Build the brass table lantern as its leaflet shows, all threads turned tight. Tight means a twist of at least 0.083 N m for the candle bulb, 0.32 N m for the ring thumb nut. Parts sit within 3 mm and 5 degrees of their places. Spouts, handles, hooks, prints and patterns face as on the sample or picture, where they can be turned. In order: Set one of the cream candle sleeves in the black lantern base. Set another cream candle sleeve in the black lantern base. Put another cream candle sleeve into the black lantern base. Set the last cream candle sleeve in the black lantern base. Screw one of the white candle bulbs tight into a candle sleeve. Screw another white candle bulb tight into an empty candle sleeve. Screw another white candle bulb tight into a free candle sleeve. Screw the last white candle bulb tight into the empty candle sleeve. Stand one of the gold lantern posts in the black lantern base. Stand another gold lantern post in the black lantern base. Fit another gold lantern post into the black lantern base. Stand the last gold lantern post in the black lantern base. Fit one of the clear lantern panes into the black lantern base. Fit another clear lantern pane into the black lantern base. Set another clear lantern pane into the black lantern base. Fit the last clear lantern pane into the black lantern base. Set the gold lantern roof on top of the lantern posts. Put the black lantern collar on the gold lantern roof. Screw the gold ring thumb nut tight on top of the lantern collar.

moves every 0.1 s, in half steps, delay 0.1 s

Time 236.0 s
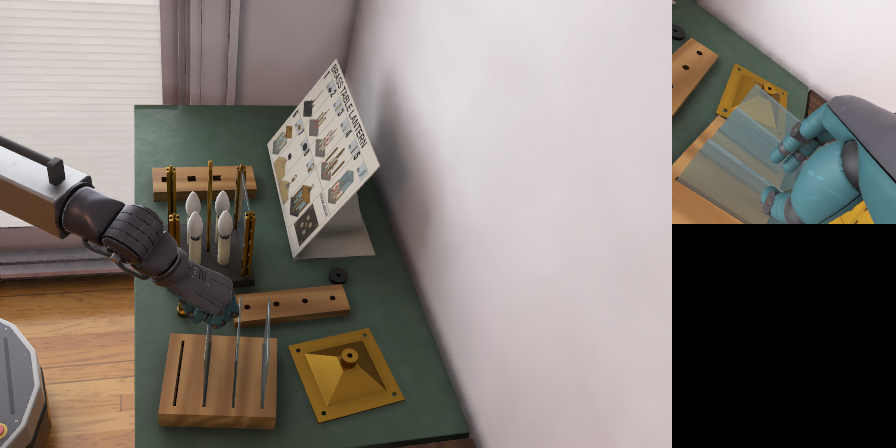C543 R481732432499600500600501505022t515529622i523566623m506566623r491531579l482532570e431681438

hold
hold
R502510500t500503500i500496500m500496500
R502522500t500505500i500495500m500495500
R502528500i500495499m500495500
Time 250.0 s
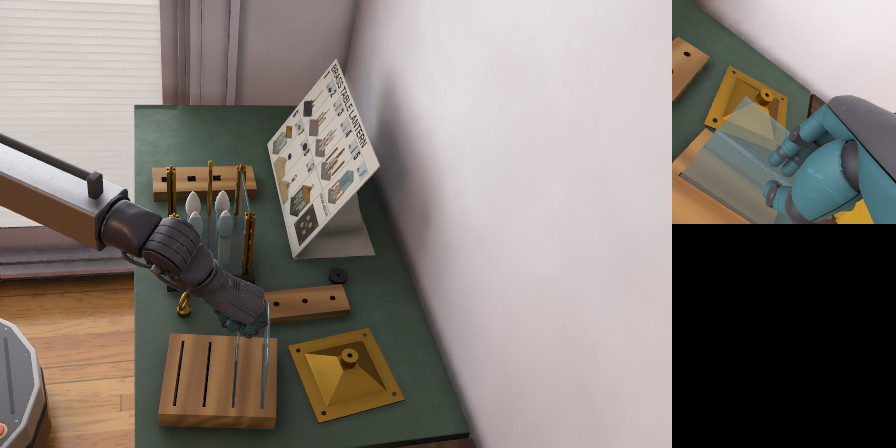C543 R494739432499600500600501506009t515536622i524560622m506560623r491532578l482532570e444687438

Rt500504500m500495500
Rt500504500m500494500
Rt500505500
Rt500500499i500501500m500500499
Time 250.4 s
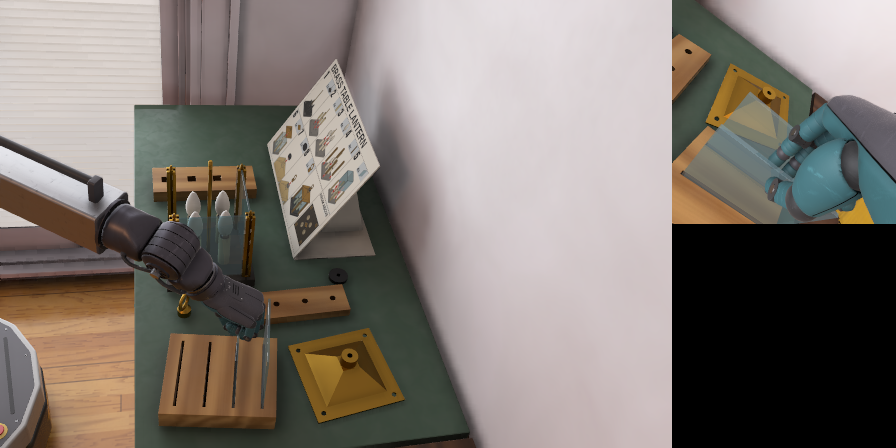C543 R494739432499600500600501506003t515539623i524559622m506555624r491532578l482532570e444688438

Rt500500499
Rt501506498i500503501m500494498
Rt501511496i499500500m500491497r501499496l501499498
Rt501514495i499497500m499490497l502499496
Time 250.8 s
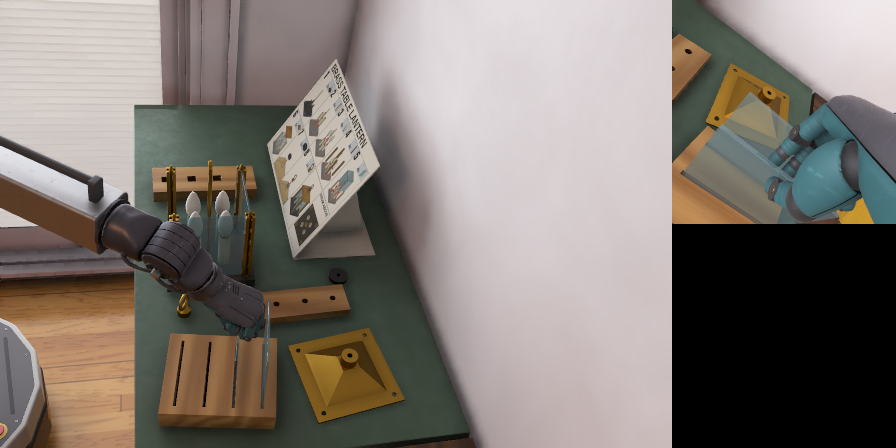C543 R494739432499600500600501506003t515540622i523561622m507555624r491531577l482532569e444688438

R500496502m499491496r500499496
R500480502r500499496l502500496
R502462500m499490495r500499496l501499496
R502452500r500499496l501499496
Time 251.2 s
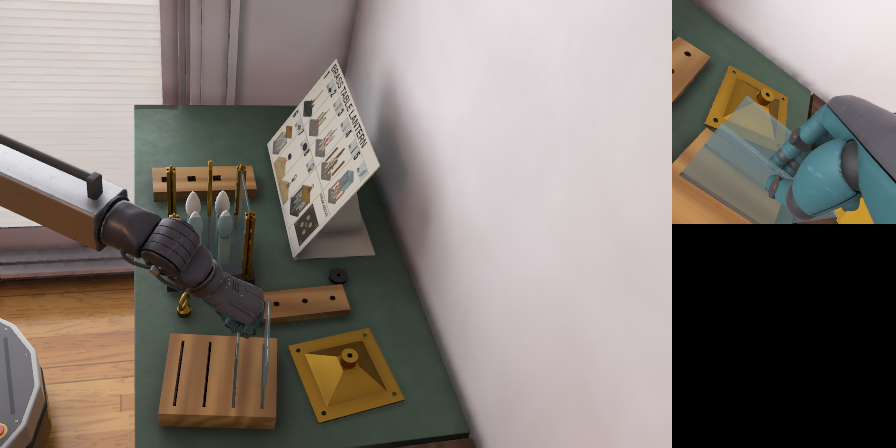C543 R494735432499600500600501506001t515541622i523558622m507555624r492530573l483531564e444684438

R499452504r500499496l501499496
R497450518500504500500r500499496l501500497
R493450535500510500500r500499496l501500497
R485440556500518500500i500497499r500499496
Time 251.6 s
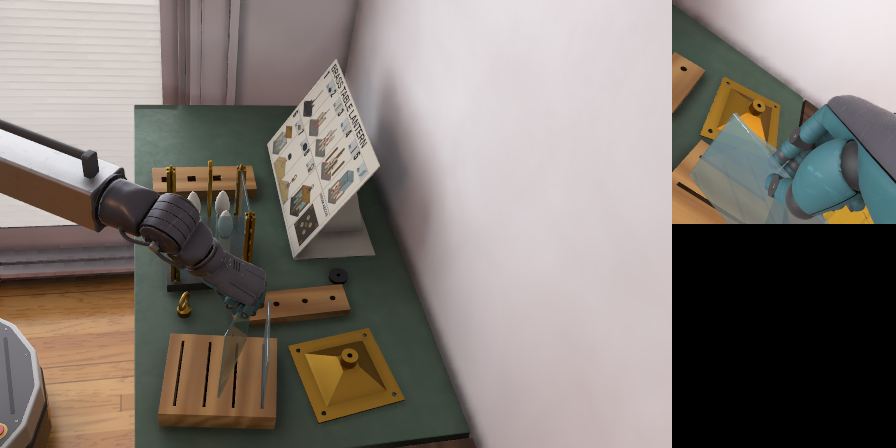C543 R493724436499600500600501502000t516541622i523559622m507554623r492529568l484530559e443675442

R481430576500524500500
R477422588500528500500r500500497l500501499
R474422591500530500500
R474422593500530502500
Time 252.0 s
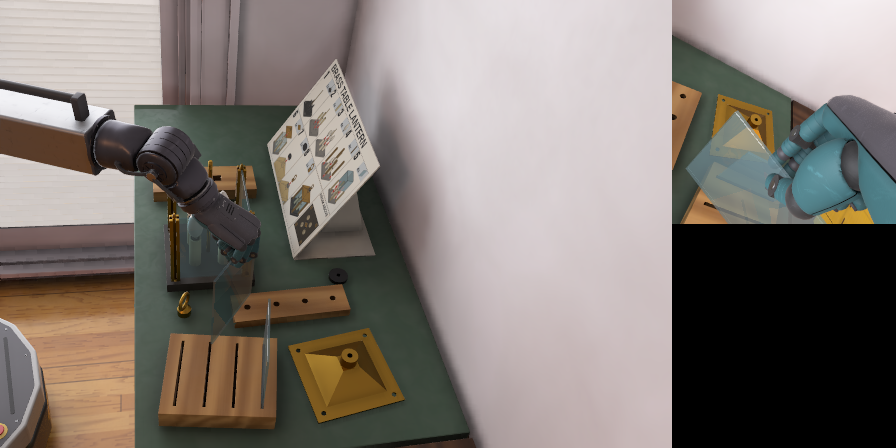C543 R488708454500600500598500481000t516541622i523559622m507554623r492528566l483531557e436661463

R476422595500532502500r500500497
R478424594500534500500
R478426594500536500500
R476428595500538502500
